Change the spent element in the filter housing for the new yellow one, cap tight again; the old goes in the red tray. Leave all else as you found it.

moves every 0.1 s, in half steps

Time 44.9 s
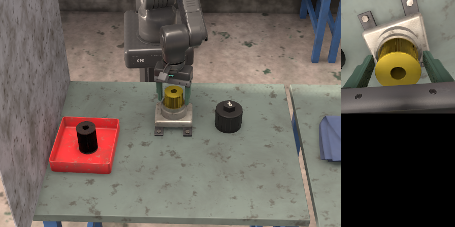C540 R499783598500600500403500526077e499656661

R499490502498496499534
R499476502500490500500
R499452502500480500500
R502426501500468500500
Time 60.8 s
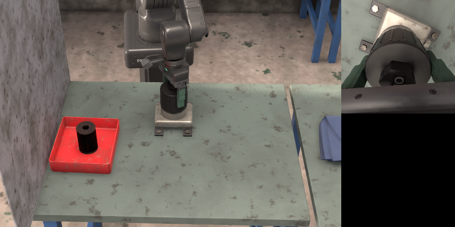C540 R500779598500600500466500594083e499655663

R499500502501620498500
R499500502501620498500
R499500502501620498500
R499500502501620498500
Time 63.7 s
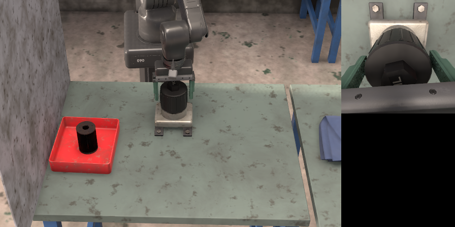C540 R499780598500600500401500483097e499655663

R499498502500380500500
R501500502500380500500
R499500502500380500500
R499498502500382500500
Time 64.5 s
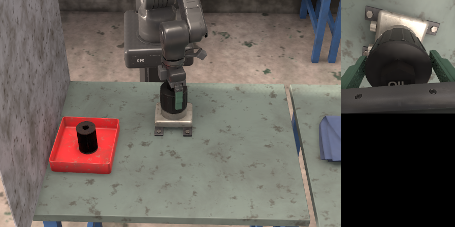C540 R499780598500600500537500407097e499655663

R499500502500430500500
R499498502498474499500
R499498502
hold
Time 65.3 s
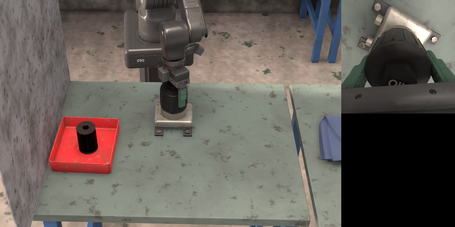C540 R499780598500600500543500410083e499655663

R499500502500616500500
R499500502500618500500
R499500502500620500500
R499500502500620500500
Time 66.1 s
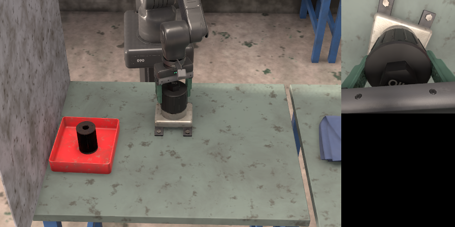C540 R499780598500600500403500477083e499655663

R499500502501620498500
R499500502501620498500
R499500502501620498500
R499500502501620498500
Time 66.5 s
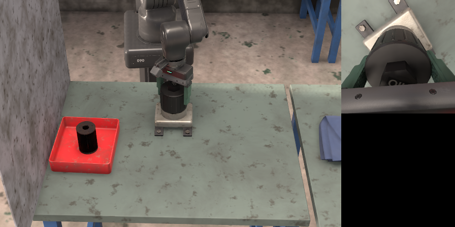C540 R499780598500600500421500561083e499655663

R499500502501620498500
R499500502499620498500
R499500502499620498500
R499500502499620498500
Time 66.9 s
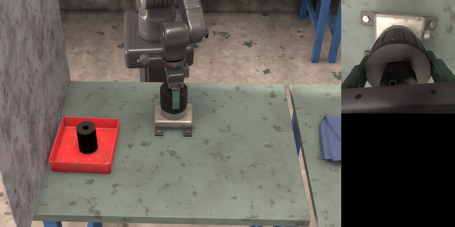C540 R500780598500600500498500600083e499655663

R499500502498620499500
R499500502498620499500
R499500502498620499500
R499500502498612499500
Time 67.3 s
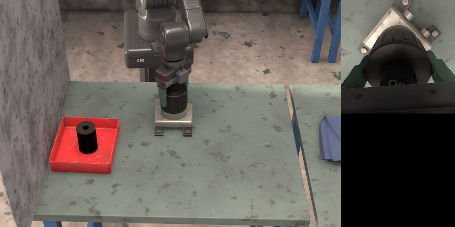C540 R500780598500600501577500564083e499656663

R499500502498570499500
hold
R499498502498504499500
hold
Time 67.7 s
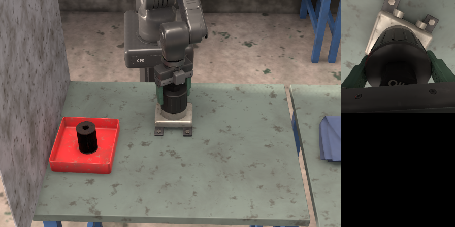C540 R500780598500600501588500547083e499656663

hold
R499498502498500499514
hold
hold
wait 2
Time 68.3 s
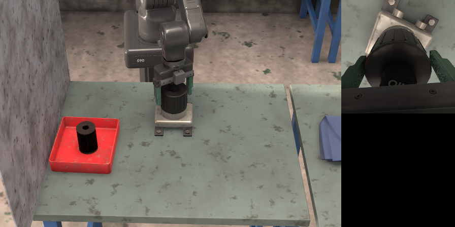C540 R500780598500600500588500547097e499655663

hold
R499500502500492500500
R499500502500450500500
R499498502500406500500
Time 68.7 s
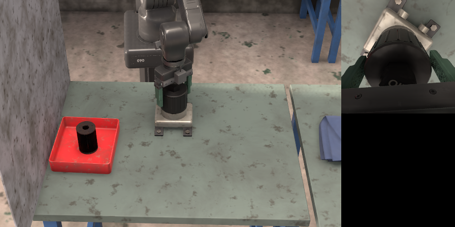C540 R500780598500600500574500567097e499655663

R499498502500386500500
R499498502498382499500
R499498502498382499500
R498498501500382500500
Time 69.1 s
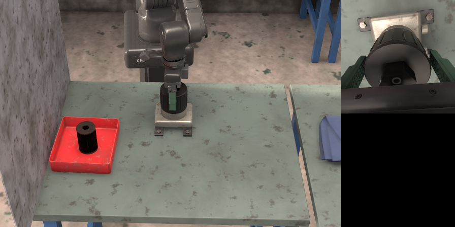C540 R500780598500600500495500600097e499655663

R499500502500382500500
R499500502500382500500
R499498502500382500500
R499498502500382500500
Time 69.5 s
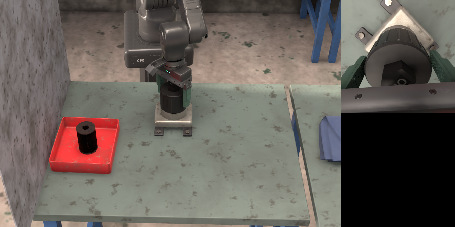C540 R499780598500600500420500560097e499655663

R499498502500382500500
R499498502498380499500
R499498502498380499500
R499500502499382502500
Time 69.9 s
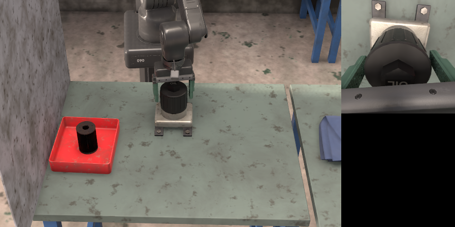C540 R499780598500600500403500476097e499655663

R499500502499382502500
R499498502500382500500
R499498502500382500500
R499498502500390500475
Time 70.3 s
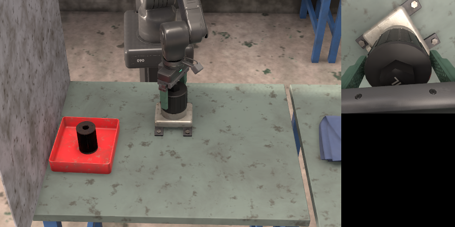C540 R500780598500600500457500410097e499655663

R499498502500430500500
hold
hold
hold
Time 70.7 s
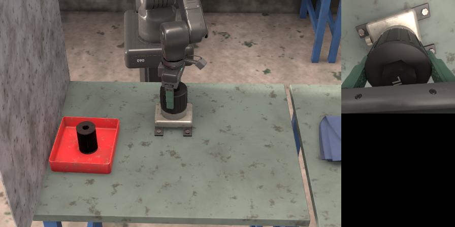C540 R499780598500600500476500403083e499655663

hold
R499500502500506500500
R499500502500544500500
R499500502500586500500
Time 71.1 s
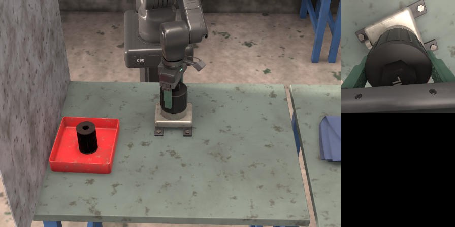C540 R499780598500600500455500411083e499655663

R499500502500604500500
R499500502500608500500
R499500502500608500500
R499500502500608500500
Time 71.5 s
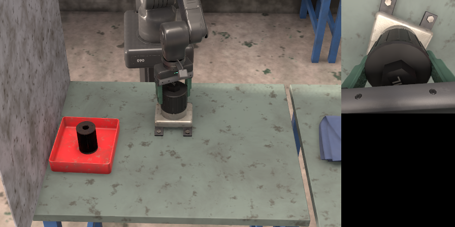C540 R499780598500600500404500471083e499655663

R499500502500608500500
R499500502500608500500
R499500502500608500500
R499500502500608500500
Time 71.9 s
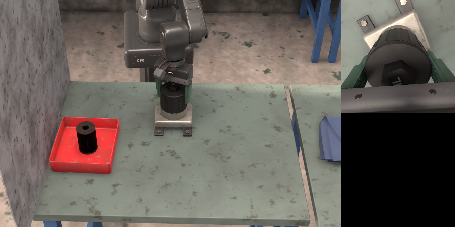C540 R500780598500600500413500549083e499656663

R499500502500608500500
R499500502500608500500
R499500502500608500500
R499500502500606500500
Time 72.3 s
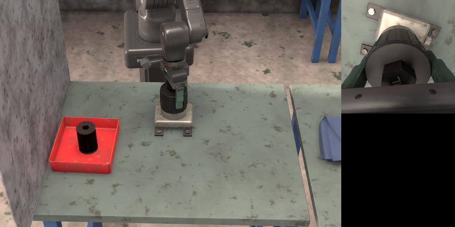C540 R500780598500600500475500597083e499656663

R499500502500596500500
R499500502500584500500
R499500502500570500500
R499500502500558500500
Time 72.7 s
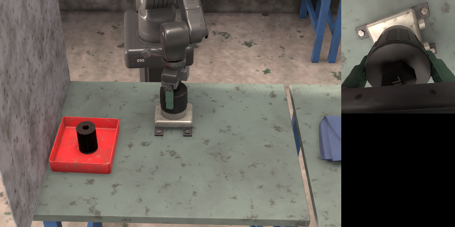C540 R500780598500600500531500595083e499656663

R499500502500548500500
R499498502498546499500
R499498502500536500500
hold
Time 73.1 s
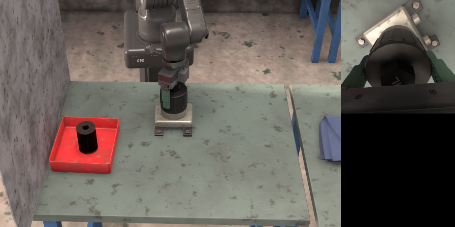C540 R500781598500600500549500587084e499656663

hold
R499498502499508498526
hold
R498498501500508500500
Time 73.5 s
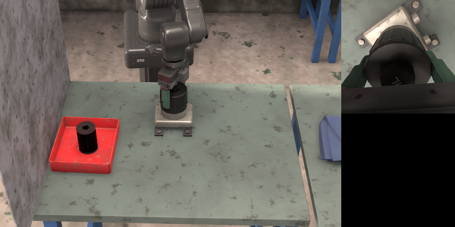C540 R500781598500600500550500587084e499656663

hold
hold
hold
R499498502
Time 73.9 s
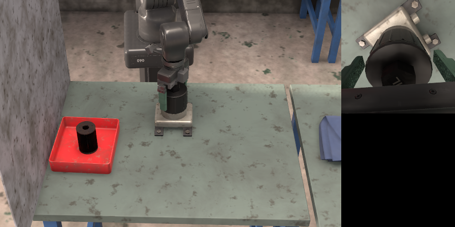C540 R499780598500600500553500585110e499656663

R499486502
R499468502
R499440504
R499418502
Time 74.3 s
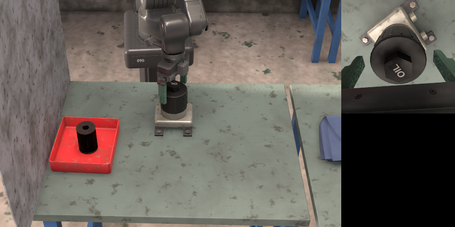C540 R499771598500600500553500585110e498653667

R499406502
R499408502
R499418502
R499434502
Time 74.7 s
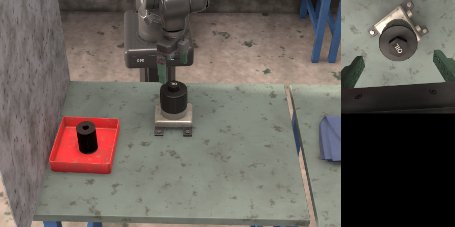C540 R499753598500600500553500585110e495648677

R499456502
R500474500
R500488500
hold
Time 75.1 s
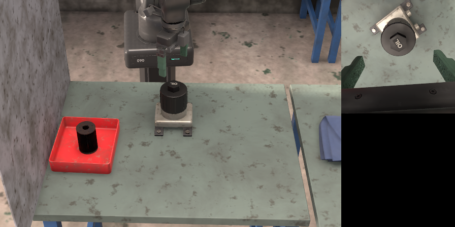C540 R499748598500600500553500585110e494647680

hold
hold
hold
hold
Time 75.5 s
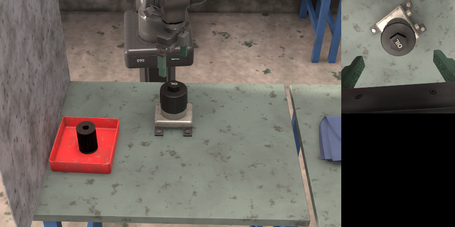C540 R499748598500600500553500585110e494647680

hold
hold
hold
hold
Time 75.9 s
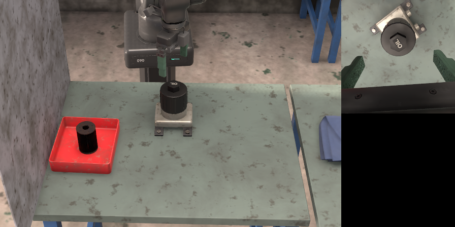C540 R499748598500600500553500585110e494647680

done
